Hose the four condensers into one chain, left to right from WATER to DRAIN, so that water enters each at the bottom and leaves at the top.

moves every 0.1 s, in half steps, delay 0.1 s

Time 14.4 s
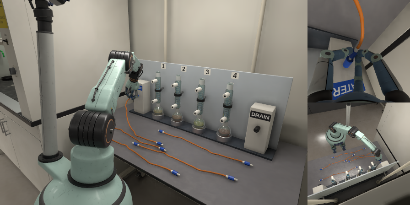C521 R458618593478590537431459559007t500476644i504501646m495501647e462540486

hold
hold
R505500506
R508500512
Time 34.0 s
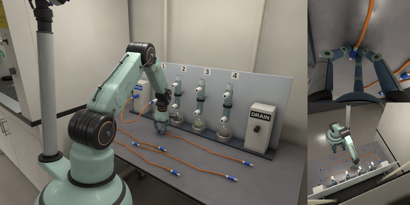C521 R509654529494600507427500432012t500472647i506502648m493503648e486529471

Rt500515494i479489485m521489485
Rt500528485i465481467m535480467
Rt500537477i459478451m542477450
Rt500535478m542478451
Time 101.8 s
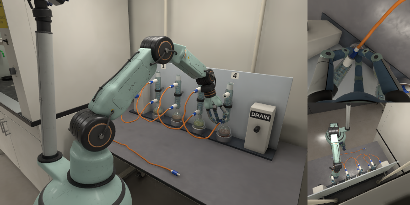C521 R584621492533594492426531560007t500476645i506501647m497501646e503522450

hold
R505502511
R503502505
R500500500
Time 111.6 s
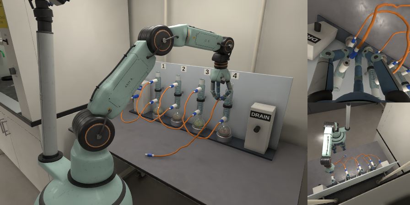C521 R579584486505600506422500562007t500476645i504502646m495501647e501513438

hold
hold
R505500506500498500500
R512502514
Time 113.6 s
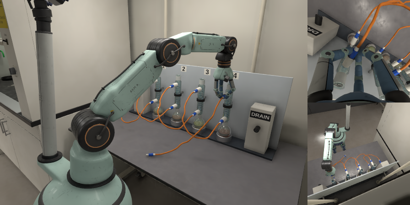C521 R585584493504600504422500562007t500475645i506501647m497501646e509524444

hold
hold
R504502512
R501502506
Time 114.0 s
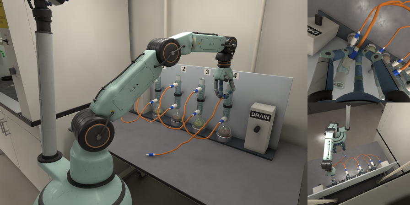C521 R584584493504600505422500562007t500475645i506501647m497501646e508523444

R498502501
R496500497
hold
hold
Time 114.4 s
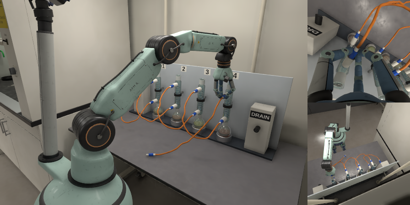C521 R584584492505600506421500562007t500475645i505501646m496501647e507521443

Rt500517491i470485473m529485472
Rt500478500i504504500m496504500
Rt500474500m496504500
R501500497t500471500
Rt500480499
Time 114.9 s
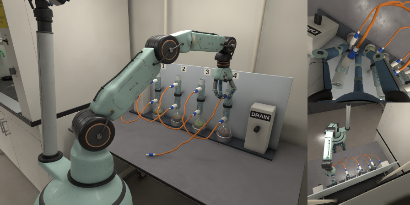C521 R584585492504600506421500561029t500451645i508504646m492504646e507521443

Rt500496500
Rt500504501
Rt500506502
hold
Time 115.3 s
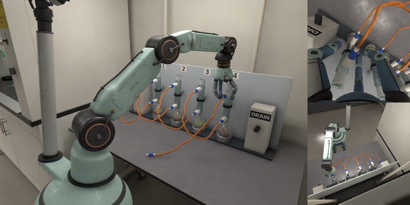C521 R584585492504600506421500561032t500448646i509505646m492505647e507521443

hold
R493494495
R482488487
R464486473
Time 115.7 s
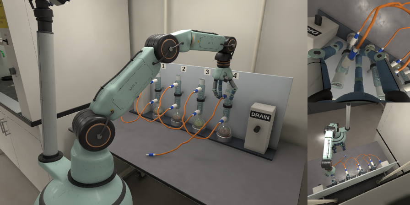C521 R582583491504600506421500561031t500449647i509505646m492505647e505518442

R445488460500504500500
R427496451500520500500
R416508448500538500500
R421516454500554500500
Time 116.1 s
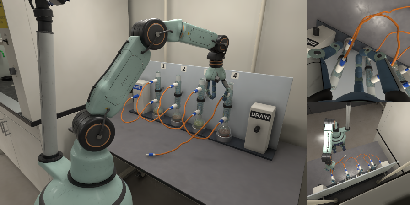C521 R568583481506600505431500572031t500449647i509505646m492505647e491504434

R433518464500564500500
R446518471500570500500
R453516477500570500500
R454516480501568502500
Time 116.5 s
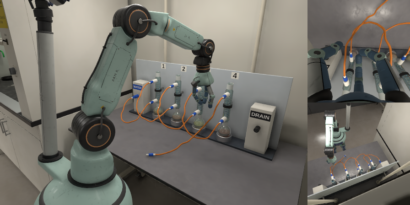C521 R555587474509600502474500597031t500449647i509505646m492505647e480497428

R455518477501570502500
R456520479500568500500
R454522480500570500500
R455522482498570501500
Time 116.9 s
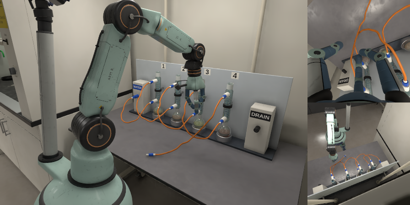C521 R545591469509600498526500596031t500449647i509505646m492505647e473494425

R456522484498568501500
R456524484500570500500
R455526482500572500500
R456526484500570500500
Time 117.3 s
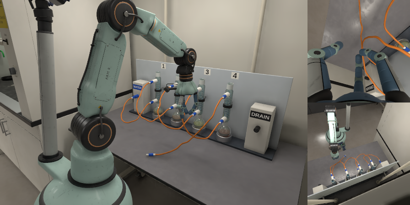C521 R535596465507599493571500570031t500449647i509505646m492505647e470492424

R458526487500568500500
R458528487500570500500
R456530488498570501500
R457530490499568503500
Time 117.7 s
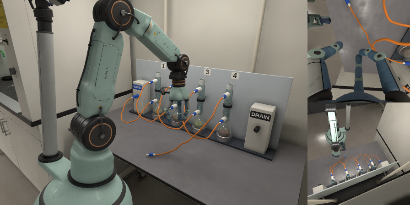C521 R526602462503599489597500526031t500449647i509505646m492505647e468492423

R460530491501570502500
R461532493500570500500
R461534493500570500500
R460534495498570501500
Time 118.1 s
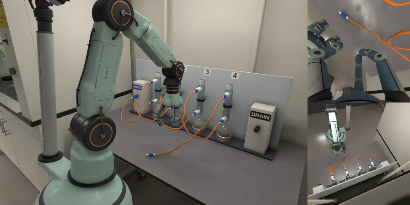C521 R517609461497599489597500474031t500449647i509505646m492505647e468492424

R461536497499570503500
R463538498501568502500
R464538500500570500500
R465538502498570501500
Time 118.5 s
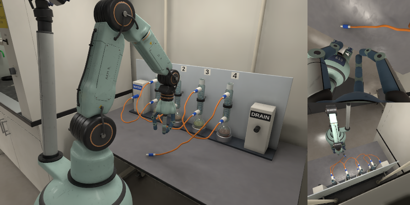C521 R508618460491599491570500429031t500449647i509505646m492505647e469493425

R466540503499568503500
R468542507501570502500
R470544511501570502500
R470546512501570502500
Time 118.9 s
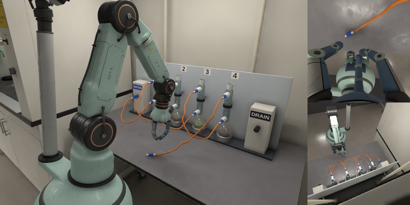C521 R501627462487599496525500403031t500449647i509505646m492505647e472494429

R472550516501566502500
R477558520500552500500
R479562521500536500500
R487548515502518499500
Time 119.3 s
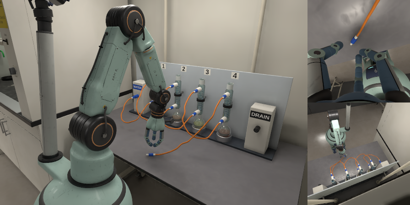C521 R496639466486599501486499401031t500449647i509505646m492505647e478499437

R495530509
R499514503
hold
hold
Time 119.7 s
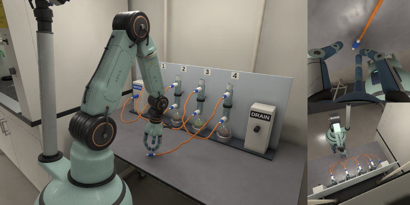C521 R495643467487599502484500401031t500449647i509505646m492505647e480501440

hold
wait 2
R500506500498500496500t500505500i496498500m504498500
R500514500498500492500
R498526501498500487500t500505500i496498500m504498500
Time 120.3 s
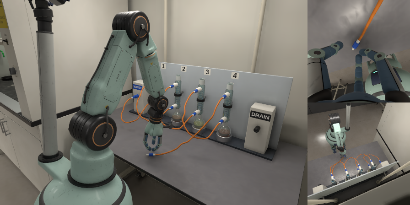C521 R495644467489599502484500401028t500451647i508504647m493504647e480502441

R498534501496498484500t500505500i496498500
R498534501498498487500t500505500
R498530501499500494500t500505500m503499499
R499524498t500505500
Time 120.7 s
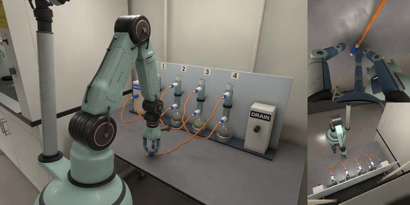C521 R495651467498600500485500401022t500457647i506503648m493503648e481506447

R502516499t500505500
R502508499t500505500
R500502500t500505500
Rt500505500
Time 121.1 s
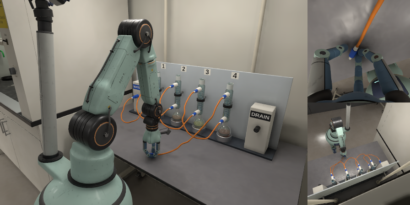C521 R495654467498600500484499401018t500463647i506503648m493503648e483507448

Rt500505500
Rt500506500
Rt500506500
Rt500506500
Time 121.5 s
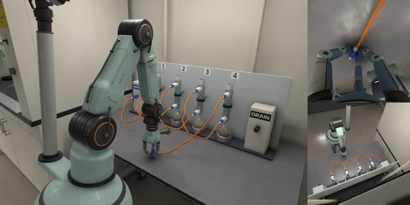C521 R495654467498600500484500401014t500470647i506503648m493503648e483507448

Rt500503500
Rt500514494i479489486m520489486
Rt500527485i465480467m535481467
Rt500536477i458476449m543477450
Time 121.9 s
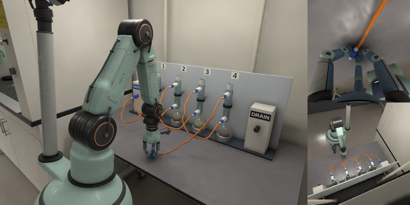C521 R495654467498600500484500401009t500474646i505502648m494502647e483507448

Ri459477450
Rm542477451
hold
Rt500533480
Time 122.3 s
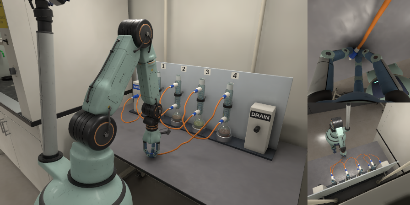C521 R495654467498600500484500401007t500476645i504502647m495502647e483507448

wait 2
R500488500
R502474499
R509452491500496500500
R517436480500490500500
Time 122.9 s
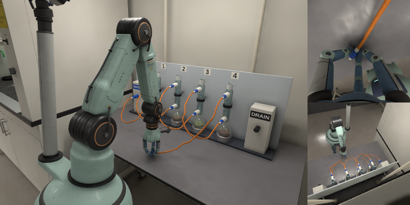C521 R496650467498600500485500401007t500476645i504502647m495502647e480503444

R533426468500472500500
R549424460500454500500
R556436459501442502500
R556452464499434503500
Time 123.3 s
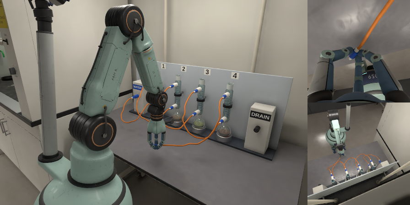C521 R504634460498600501510501400007t500476645i504502647m495502647e474495429

R556464468498430501500
R553470472498430501500
R552476474498430501500
R556478477498430501500
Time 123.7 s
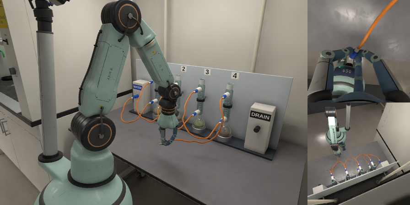C521 R515626453496600499558501418007t500476645i504502647m495502647e474494425

R558480478497428499500
R558484478497430499500
R559486480496430502500
R560486481496430502500
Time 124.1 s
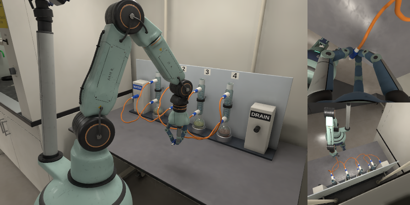C521 R528622448497600496591501459007t500476645i504502647m495502647e478495425

R562488485497430499500
R563490487497430499500
R561492488497430499500
R564492489497430499500
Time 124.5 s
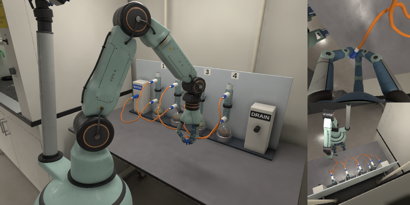C521 R542620444499600493599502511007t500476645i504502647m495502647e484498425

R563494491497430499500
R563496496496430497500
R563496496496432497500
R564496498496432497500
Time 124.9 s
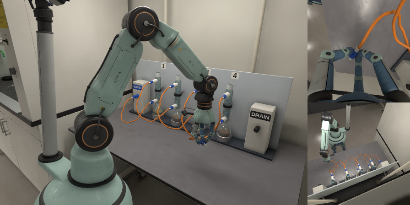C521 R555618443503600492581502559007t500476645i504502647m495502647e491501426

R564498499499430498500
R563500502499430498500
R563500502498430496500
R563500505498430496500
